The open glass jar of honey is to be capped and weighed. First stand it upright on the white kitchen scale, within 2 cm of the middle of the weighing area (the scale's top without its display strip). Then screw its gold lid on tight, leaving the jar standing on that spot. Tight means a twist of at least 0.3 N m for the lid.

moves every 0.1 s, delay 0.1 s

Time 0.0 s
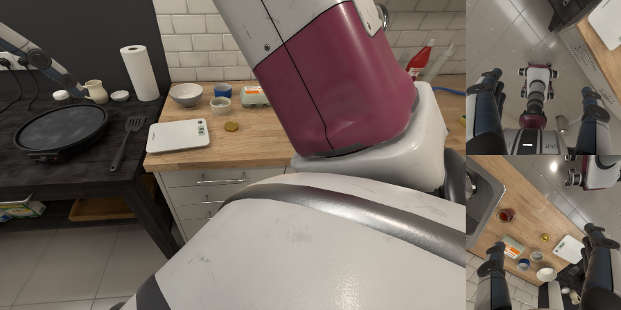C545 R529531381500600500434500425126t500425645i523574647m500574647r477574647e488478313 L429531305500600500566500575126t500576645i523426647m500426647r477426647e407485230

hold
R500503500 L500503500
R499510501e496511503 L499510501e495512503
R498518502499500499500e492521506 L498519502499500499500e491522505
R497525502e489526507 L497527503e488527506
R497527502e489525507 L497528502e487525505
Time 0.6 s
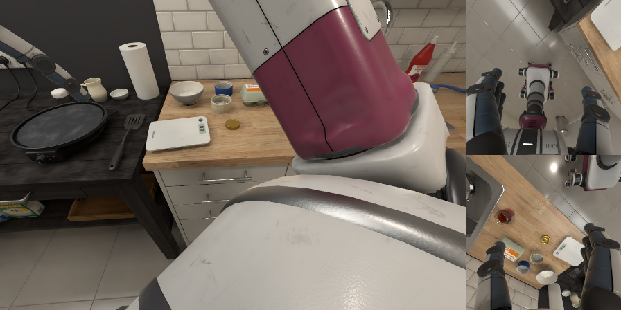C545 R530532380501600499434500425126t500425645i523574647m500574647r477574647e488478312 L430533304501600499566500575126t500576645i523426647m500426647r477426647e407485229

R500524500e490523507 L500524500e488523504
R501520500e491521506 L501520500e490521504
R500520501e491521507 L500520500e489521505
R499520501e490521507 L499520500e488521505
R500518500e491519507 L499518500e489519504
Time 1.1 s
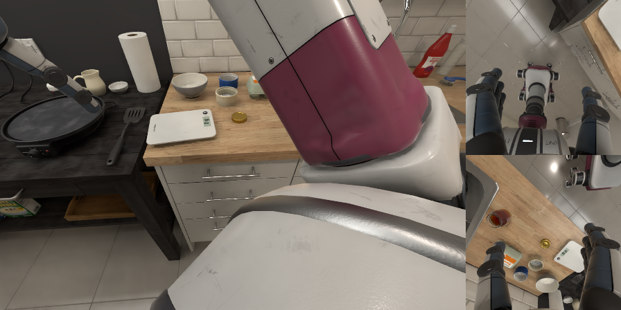C545 R536534375501600499434500425126t500425645i523574647m500574647r477574647e489480311 L436535299501600499566500575126t500576645i523426647m500426647r477426647e406486227

R501517498e491518506 L501516499e490518504
R502514498e492517506 L503513498e491517504
R502508498500500500500e494514505 L502507498500500501500e493513503
R502501498501500501500e498506502 L502500498501500501500
R503498498e501500500
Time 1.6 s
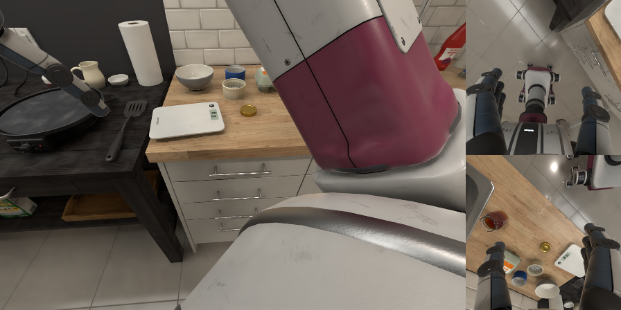C545 R543530368501600500434500425126t500425645i523574647m500574647r477574647e492478308 L444531292500600500566500575126t500576645i523426647m500426647r477426647e408485222

Re501499500
hold
hold
R506504509500496500500t500507500i500493500m500493500r500493500
R516507518500491500500t500512500i500488500m500488500r500488500 L501499499
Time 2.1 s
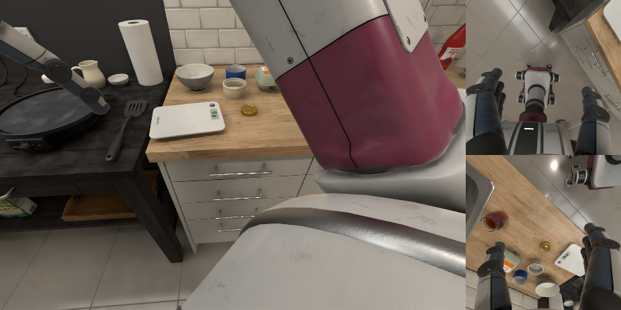C545 R544530368500600500434500424126t500425645i523573647m500573647r477573647e492478308 L444530292500600500566500575126t500576645i523426647m500426647r477426647e408485222

R523512527499486500500i500489500m500489500r500489500e517506531
R526514533500483500500t500509499i500490499m500490499r500490499e522508536
R530515537500481499500t500507499i500496499m500496499r500496499
R532515538500481500500t500506500i500496500m500496500r500496500
R532518538501481500500t500498500
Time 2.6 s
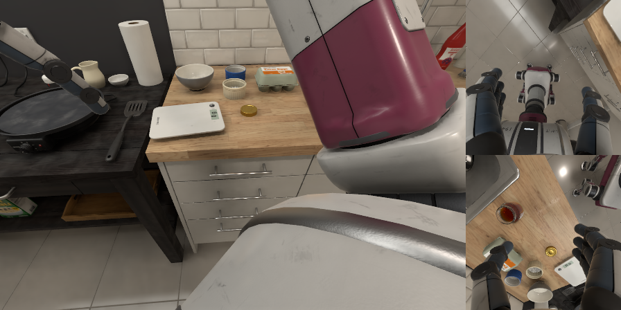C545 R558536384500600499459499409101t500440645i523558646m500558646r477558646e503481323 L444530292500600501566499575126t500576645i523426647m500426647r477426647e408485223

R531521537501481500500t500506502i500493501m500493501r500493501e534513531
R528523534501481499500t500502500i500498500m500498500r500498500e527520531
R525526530501481499500e525519526
R518527521501484500500t500510500i500495500m500495500r500495500
R510525511501489500500t500500499i500499500m500499500r500499500
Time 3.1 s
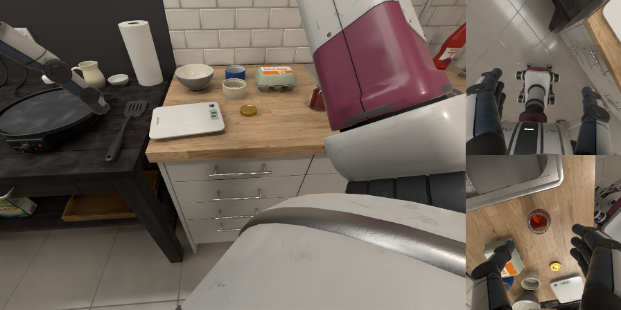C545 R573549402500600498493498400094t500443646i523554647m500554647r477554647e521488340 L444530293500600501566500575126t500576645i523426647m500426647r477426647e408485222

R503515505t500506500i500497500m500497500r500497500
R500506501501498500500t500497499i500503500m500503500r500503500
hold
hold
R500500500
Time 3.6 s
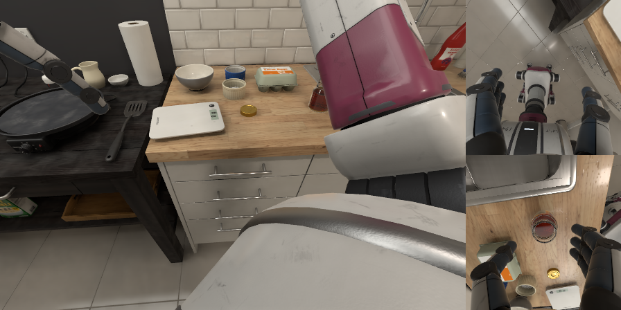C545 R574554404500600499501499400092t500444645i523554647m500554647r477554647e524491343 L444530293500600500566500575126t500576645i523426647m500426647r477426647e408485223

hold
R500502500t500506500i500497500m500497500r500497500
R500509499t500514500i500489500m500489500r500489500
R500518499
R500527499t500509500i500489500m500489500r500489500
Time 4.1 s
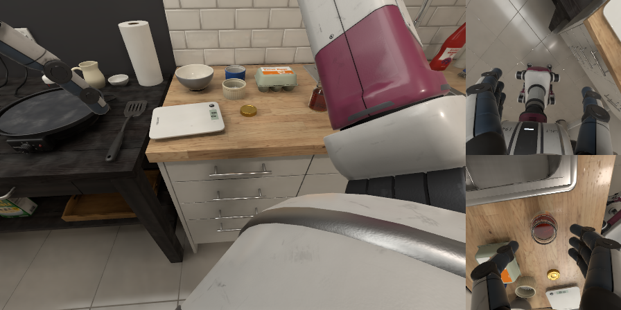C545 R574557404500600499501499400080t500451645i523548647m500548647r477548647e524491343 L444530293500600500566500575126t500576645i523426647m500426647r477426647e408485223

R500533498i500489500m500489500r500489500
R500534499t500503500i500489500m500489500r500489500
R500531500501500500500t500505500i500488500m500488500r500488500
R500525500t500508500i500495500m500495500r500495500
R499519500t500499500i500494500m500499500r500494500
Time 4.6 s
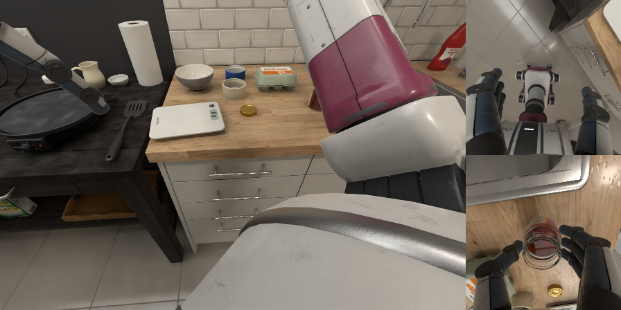C545 R574573403500600500501500400063t500457645i523533647m500538647r477533647e522496346 L444530293500600501566500575126t500576645i523426647m500426647r477426647e408485223

R500513500t500506499i500498499m500495499r500498499
R500506501t500516498i500494498m500490498r500494498
Rt500525495i500490497m500486497r500490497
Rt500527495i500489498m500484498r500488498
Ri500489498m500484498r500488498
hold
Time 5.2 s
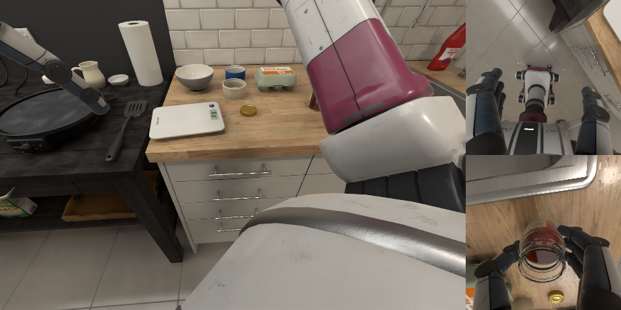C545 R574577403500600500501500400062t500458645i523531646m500538647r477532646e522498347 L444530293500600500566500575126t500576645i523426647m500426647r477426647e408485223

hold
R500492500m500483497
R499483500
R495470499500499500500
R488464497500496500500
R472471494500490500500
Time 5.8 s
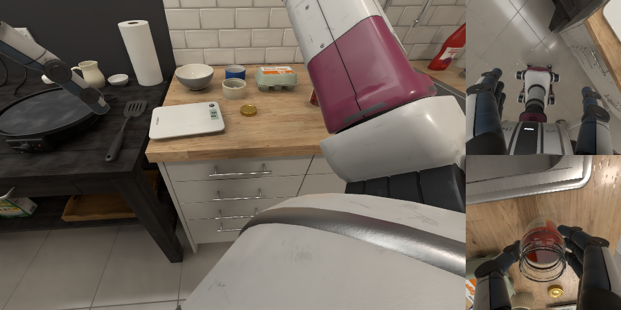C545 R573571403500600500501500400062t500458645i523531646m500538647r477532647e521496345 L444530292500600500566500575126t500576645i523426647m500426647r477426647e408485222

R457481492500484500500e473484478
R449490491500481500500e470487477
R448496491500481500500e471490477
R448499490500481500500
R447499489499481500500
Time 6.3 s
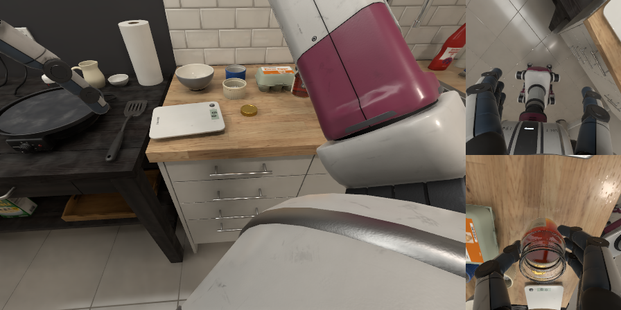C545 R552562399500600500529500404062t500459645i523531646m500538647r477532647e508488334 L444530292500600500566500575126t500576645i523426647m500426647r477426647e408485222

R447498490499481500500
R448498490500480500500
R448499490500480501500
R447498490499481501500
R447498490499481500500
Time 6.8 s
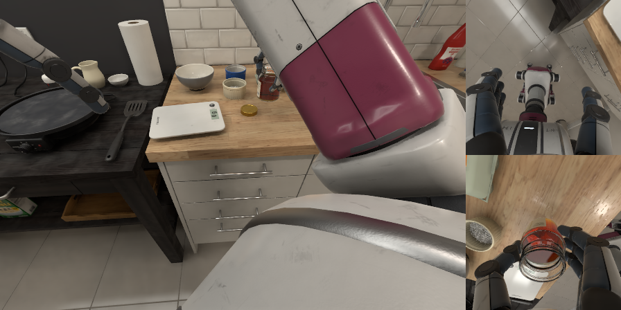C545 R523562394501600500561500421062t500459645i523531646m500538647r477532647e494486322 L444530292500600500566500575126t500576645i523426647m500426647r477426647e408485222

R448499490500481500500
R448499490500481501500
R448498490500481501500
R448499490500481500500
R447499490500481500500
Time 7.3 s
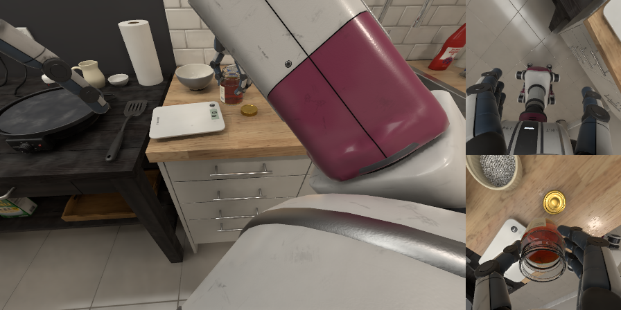C545 R495562389501600500585499448062t500459645i523531646m500538647r477532647e484488311 L444530292500600500566500575126t500576645i523426647m500426647r477426647e408485222

R447499490500481501500
R449499490500481501500
R453501491500481501500
R458503492499482501500
R471508495499485500500e498504502
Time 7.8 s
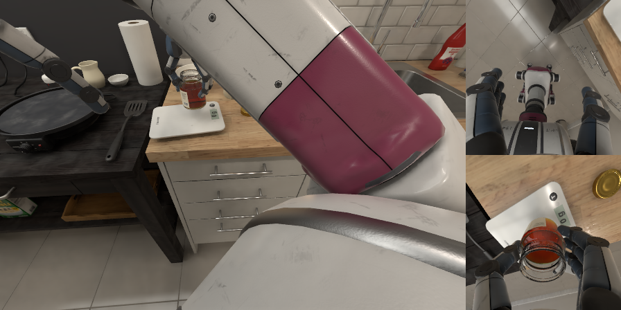C545 R467562384501600500598499481062t500459645i523531646m500538647r477532647e477492305 L444530292500600500566500575126t500576645i523426647m500426647r477426647e408485222

R484512497500489500500e502499504
R493509499500494501500e503497503
Re504498503
hold
R500498500
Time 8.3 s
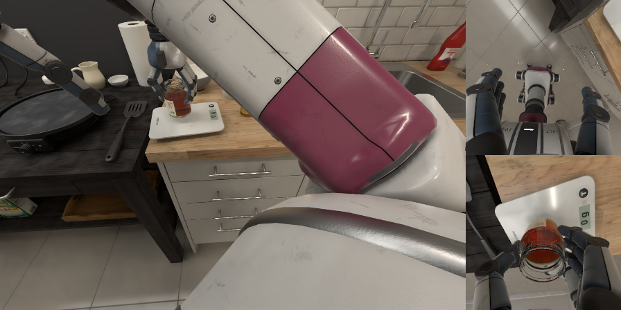C545 R458568382501600499600499499062t500459645i523531646m500538647r477532647e477493307 L444530293500600500566500575126t500576645i523426647m500426647r477426647e408485223

hold
hold
R500506500
R500511500
R501511500
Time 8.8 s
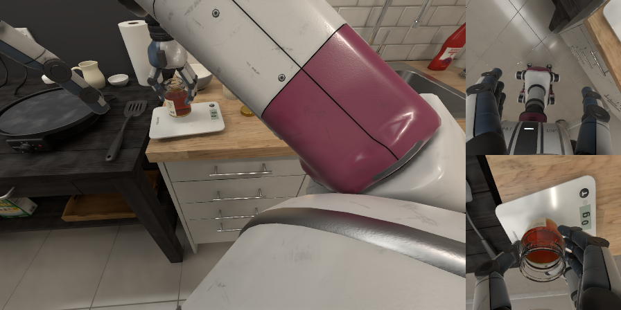C545 R458568382501600500600499498062t500459645i523531646m500538647r477532647e477493307 L444530292500600500566500575126t500576645i523426647m500426647r477426647e408485222

R501508500
R500506500
R499504500
hold
R500504500500500500500
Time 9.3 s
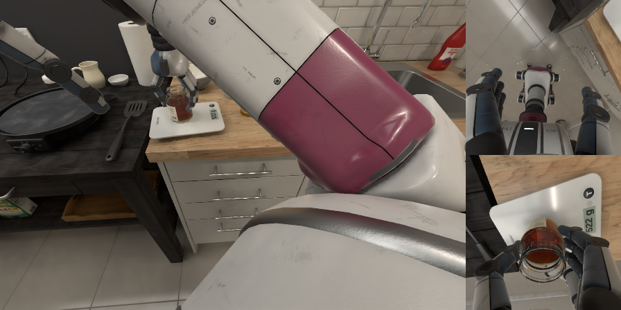C545 R458572383501600500600499498062t500459645i523531646m500538647r477532646e476495308 L444530292500600501566500575126t500576645i523426647m500426647r477426647e408485223

hold
hold
Rt500519497i500491499m500487499r500491499 L500501503503502501500t500496500i500504500m500504500r500504500
Rt500507500i500497500m500496500r500497500 L501503507507504502500t500488500i500512500m500512500r500512500
R499503499t500499500i500501500m500501500r500501500 L502506510511507504500t500488500i500512500m500512500r500512500
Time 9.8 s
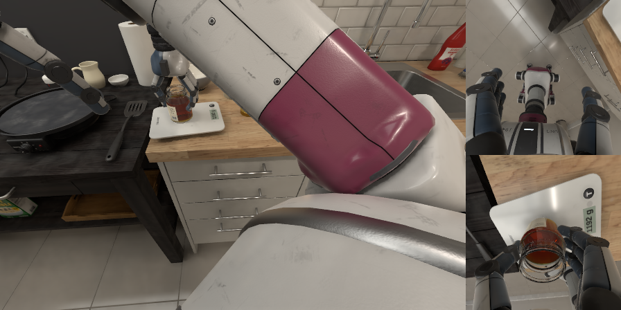C545 R458572383500600500600500498062t500458645i523531646m500538647r477532646e476495308 L444530293500600502567499574126t500575645i523427647m500427647r477427647e407485222

R500501500t500498500i500502500m500502500r500502500 L502508514514509505500t500493500i500501500m500501500r500501500
R500491500t500497500i500503500m500503500r500503500 L503510518516509505500t500495502i500501501m500501501r500501501
R500477500t500496500i500504500m500504500r500504500 L503513522516509505500t500502500i500503500m500503500r500503500
R500461499t500489500i500516500m500510500r500515500 L504515525516510506500t500500499i500504499m500504499r500504499
R503455500500499500500t500492500m500507500 L505516528516510506500t500498498i500503499m500503499r500503499
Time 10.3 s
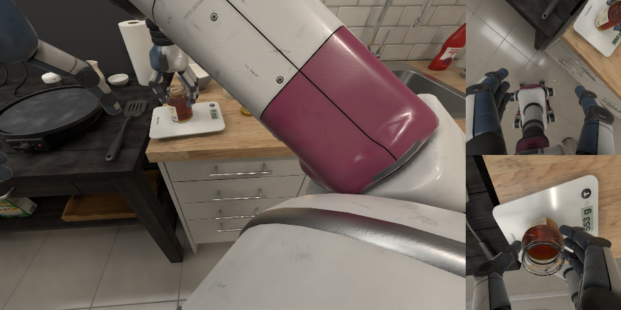C545 R458568382500600500600500498069t500455645i523534647m500542647r477535647e477493307 L445535302494596527578488562110t500564646i523437647m500437647r477437647e405486220

R516460505500495500500t500496500i500511500 L504518530516509505500t500496500
R531471509499490500500 L503520531517509505500t500487501i500506501m500506501r500506501
R544485512499485500500t500501500 L504519531517509505500t500499500i500502500m500502500r500502500
R550497514500482500500 L505518531516509505500t500494501i500504501m500504501r500504501
R551504515500481500500e517491512 L504519531516510505500t500505499i500497500m500497500r500497500
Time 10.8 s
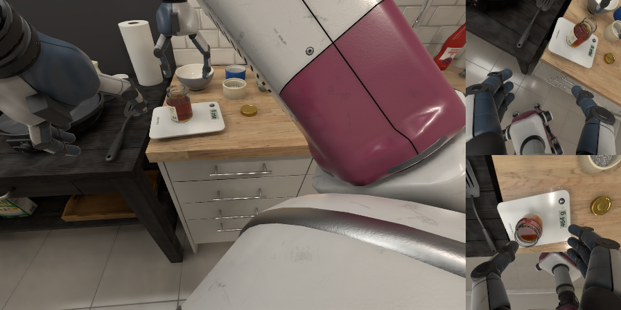C545 R470550385500600500599500512082t500449645i523548647m500549647r477549647e485484308 L447545318492583555589481542097t500557646i523443647m500443647r477443647e403491224

R551505515500481500500e511497511 L503520531517510505500
R551505514500481499500e506502511 L502519531517509505500t500504499
R551507513500481499500e503507515 L504519531517509506500
R548516513500481500500e504509518 L505520531516510506500
R542526513500482500500 L503521531516510505500
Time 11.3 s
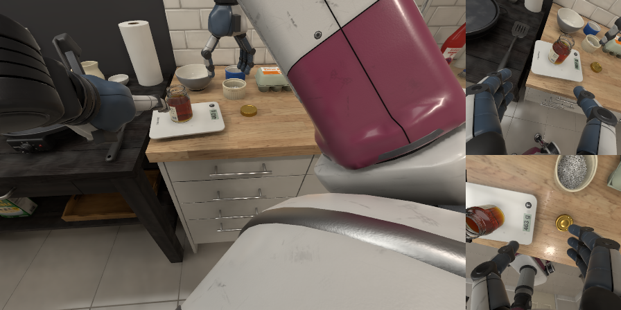C545 R498553393500600500589500546082t500449645i523549647m500549647r477549647e491483315 L449554336496562578596481520104t500561645i523440647m500440647r477440647e401500231

R530536509500482499500 L503522531517509505500
R518542504501482499500 L504521530517509505500
R507538502501485500500 L503522528517509505500
R502529501500489500500 L502521527517509505500
R500517500500494499500 L503519523517510505500
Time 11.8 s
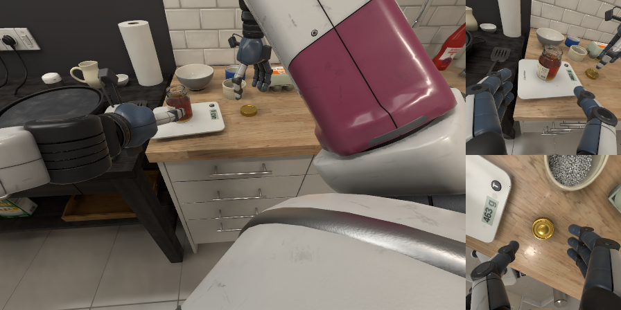C545 R512571397499600500569500572082t500449645i523549647m500549647r477549647e496486324 L452565352507537592599488497104t500562645i523440647m500440647r477440647e398523240

L502517519516509505500
R499500499 L500513514514507504500
R500500500 L500510510510505503500
L500506506
L500503502502501500500
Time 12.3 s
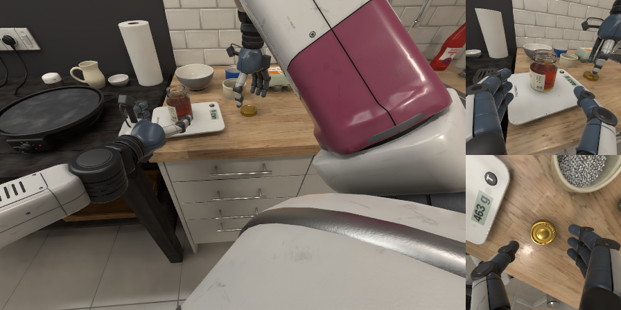C545 R512576397500600500565500576082t500449645i523549647m500549647r477549647e496487325 L454572362519515597598499481104t500562645i523440647m500440647r477440647e397548242

hold
L499501500
R500500500
hold
R500501499t500505500i500496500m500496500r500496500 L500500502t500494500i500503500m500503500r500503500
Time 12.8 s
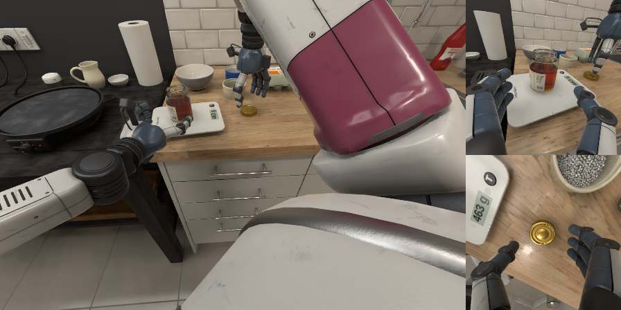C545 R512576397500600500565500576082t500449645i523549647m500549647r477549647e496488325 L454573362520513597598500480104t500562645i523440647m500440647r477440647e397551241

R500509498t500513500i500489500m500489500r500488500 L502501512t500486500i500511500m500511500r500511500
R500518498t500512500i500488500m500488500 L505503524
R500521499i500488500m500488500r500488500 L507505533t500492500i500510500m500510500r500510500
R500519499t500508500i500488500m500488500r500488500 L507505536t500496500i500511500m500511500r500511500
R500514499t500511500i500488500m500488500r500488500 L506504531t500497500i500511500m500511500r500511500
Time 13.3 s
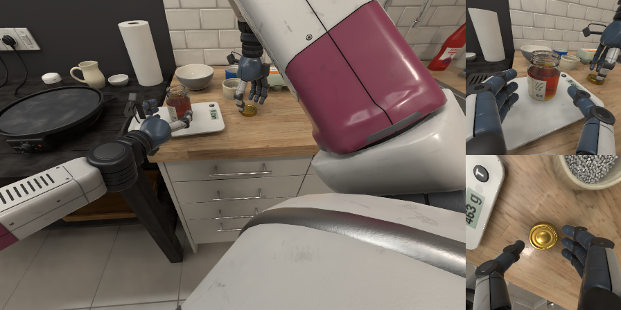C545 R512582396500600500565500576060t500460645i523537647m500537647r477538647e495489326 L455574371520513597598500480082t500550645i523450647m500450647r477450647e404552247

R500510500t500512500i500488500m500500499r500488500 L505503523t500495500i500511500m500511500r500511500
Rt500505499i500499499m500497499r500500499 L503502513t500492500i500512500m500512500r500512500
Rt500513497i500498498m500490498r500498498 Lt500491500i500512500m500499500r500507500
Rt500522494i500493497m500484497r500494497 Lt500502499i500500499m500500499r500501499
Rt500524494i500491498m500483497r500491498 Lt500492499i500502499m500504499r500504499
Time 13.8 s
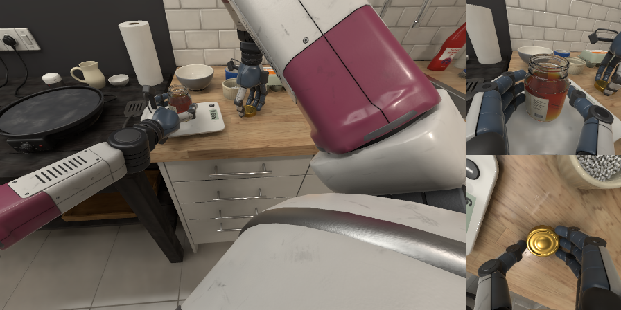C545 R512586396500600500565500576054t500463645i523528646m500535646r477528646e495491328 L457575382520513597598500480067t500547645i523465647m500462647r477463647e413554254

R501503500t500524494i500490498m500481497r500490498 Lt500483498i500508498m500511498r500509498
Lt500475497i500513498m500514498r500513498
Lm500513498r500513498
Lt500475496i500515498m500515498r500515498
Lt500475496
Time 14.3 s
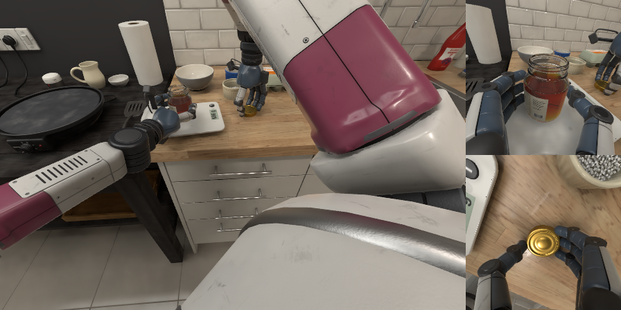C545 R512586396500600500565500576052t500464644i523527646m500534647r477526646e495491328 L458575382520513597598500480064t500545645i523465647m500463646r477464646e413554254

hold
hold
R500495500
R500485500
R500471500500498500500
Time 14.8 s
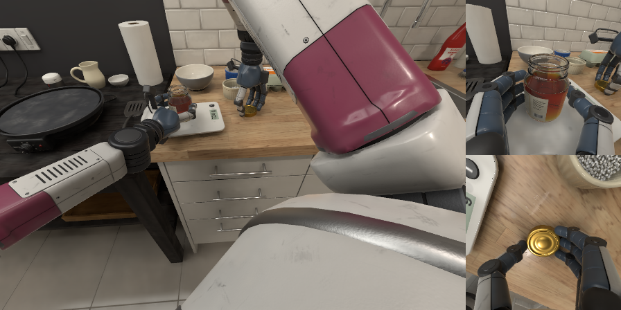C545 R512585396500600500565500576052t500465644i523527646m500535647r477526646e495491328 L458575382520513597598500480064t500545645i523465647m500463646r477464647e412553254

R500462500500497500500
R498456500500495500500
R496453499500494500500
R488453496500493500500
R479457493499493500500
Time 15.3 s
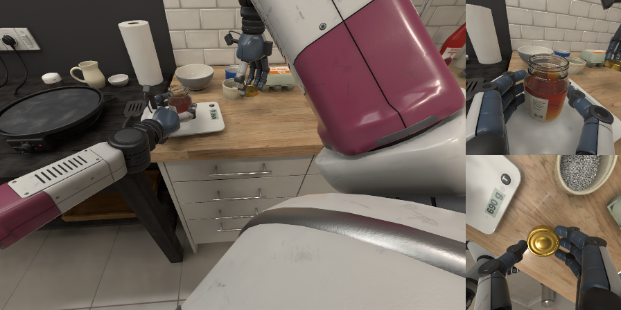C545 R511565396500600501560499580052t500465644i523527646m500535647r477526646e497483321 L458575381520513597598500480064t500545645i523465647m500463647r477464647e412553254

R469467489499494500500
R460478487500494500500
R454488485500493500500
R452496484499493500500
R452500484499493500500
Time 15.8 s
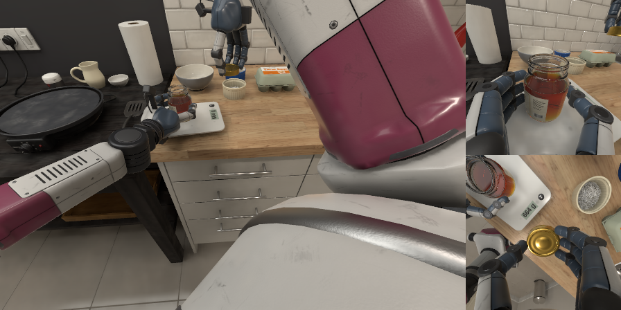C545 R493549390500600501549499587052t500465645i523527646m500535647r477526646e492480311 L458575382520513597598500480064t500545645i523465647m500463647r477464647e413553254

R453502484500494501500
R457503485500495501500
R463504487500496500500
R472508491
R482510495500499501500
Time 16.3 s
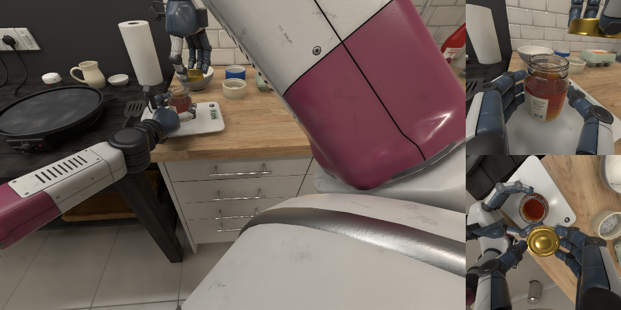C545 R470550382501600500540499592052t500465644i523527646m500535647r477526646e484483304 L458575382520513597598500480064t500545645i523465647m500463647r477464647e412553254

R492508498
R498504499
hold
hold
hold
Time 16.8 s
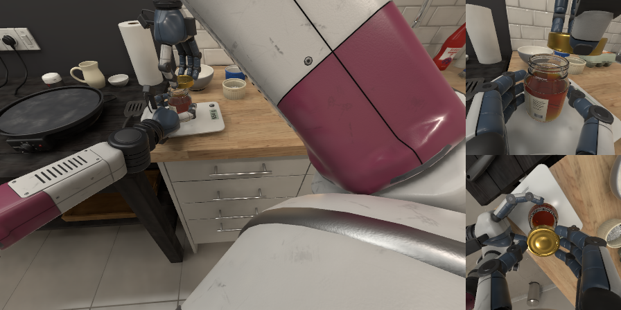C545 R465553380500600500539500592052t500465644i523527646m500535647r477526646e482485303 L457575382520513597598500480064t500545645i523465647m500463647r477464647e412553254

R495502503501500503500
R490504505502500506500m500480496r500492499
R490505505503500507500
R492506503503500507500
R496507502502500506500
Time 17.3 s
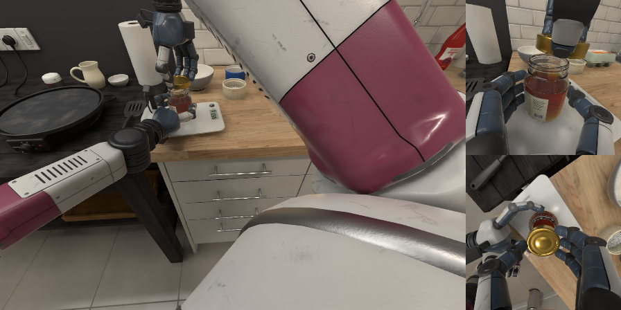C545 R461554382493600503539500592052t500465645i523527646m500535647r477527646e482485303 L458575381520513597598500480064t500545645i523465647m500463647r477464647e412553254

R499507501501500504500
R498505501
R497503501
R497503502500500499500
R498502501500500498500
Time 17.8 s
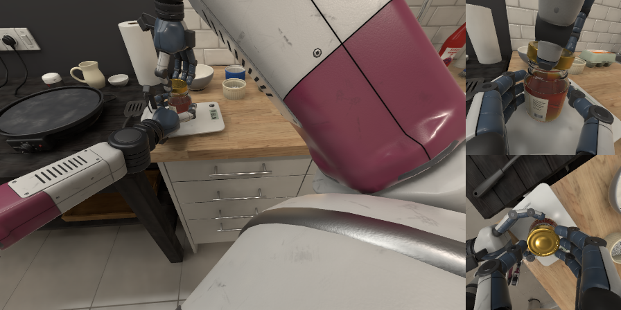C545 R459557382487599505539500592052t500465645i523527646m500535647r477527647e483484303 L457575382520513597598500480064t500545645i523465647m500463647r477464647e412553254

R497502501498500495500
R497503501497500493500
R498505501497500492500
R499505501497500494500
R499504500498500497500
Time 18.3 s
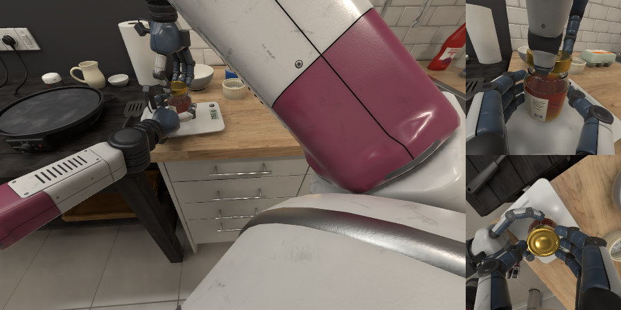C545 R459558383497600502539500592052t500465645i523527646m500535647r477527647e480488306 L457575381520513597598500480064t500545645i523465647m500463647r477464647e412553254

R499503500
hold
R499503500500500500500
hold
hold
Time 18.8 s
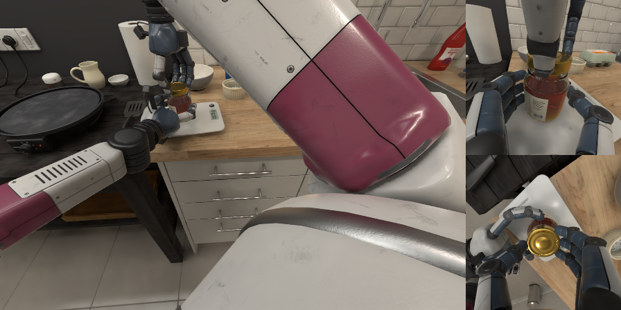C545 R459559383500600500539500592052t500465645i523527646m500535647r477527647e479490307 L457575382520513597598500480064t500545645i523465647m500463647r477464647e412554254

R500503500499510500500
R500503500499523500500
R499503500500536500500
R499503500500546500500e495505498
R499503500500551501500
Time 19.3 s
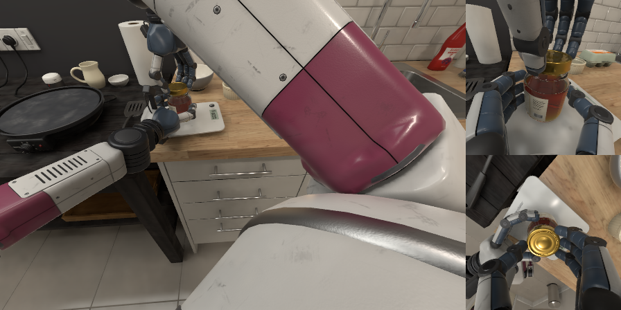C545 R459559383500600500565499576052t500465645i523527646m500535647r477527647e478492306 L457575382520513597598500480064t500545645i523465647m500463647r477464647e412554254

R500503500500552501500e500501501
R500503500500552500500
R500503501500552500500e501499501
R499503500500552501500
R500503500500553501500e501500502
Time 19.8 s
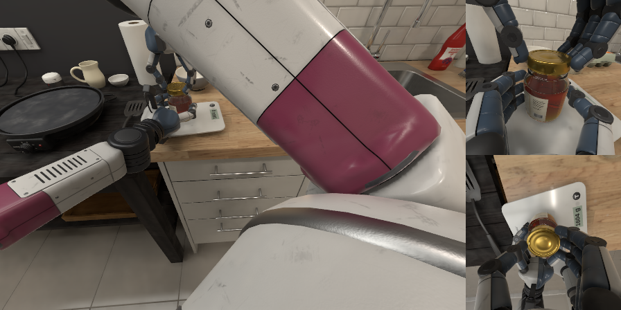C545 R459559383501600500600499491052t500465645i523527646m500535647r477527647e477493306 L458575382520513597598500480064t500545645i523465647m500463647r477464647e413553254

R499503500500552500500e500500501
R499503501500552500500e501499501
R500502500500552500500
R500503500500552500500e500502500
R499503500500552500500e502498501
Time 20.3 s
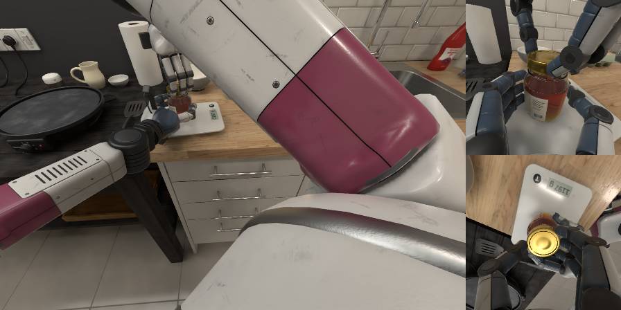C545 R458560383500600500550500413052t500465645i523527646m500535647r477527647e476493306 L457576382520513597598500480064t500545645i523465647m500463647r477464647e412554254

R500503500500552501500e500499500
R500503500500552500500e499501499
R500503500500551500500e499501500
R500503500500551500500e501499500
R500503500500552500500
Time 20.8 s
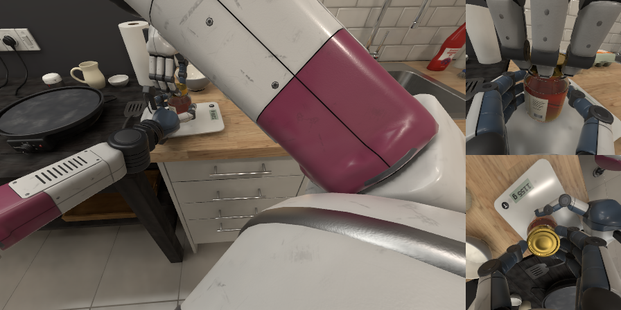C545 R458560383500600500458500409052t500465645i523527646m500535647r477527647e477493307 L457576382520513597598500480064t500545645i523465647m500463647r477464647e412554254

R500503500500552500500i500492498m500480495r500491497e499502501
R499503500500552500500e501499501
R500503500500552500500e500499501
R500503500499551500500e502499500
R499503500500548500500e501499500
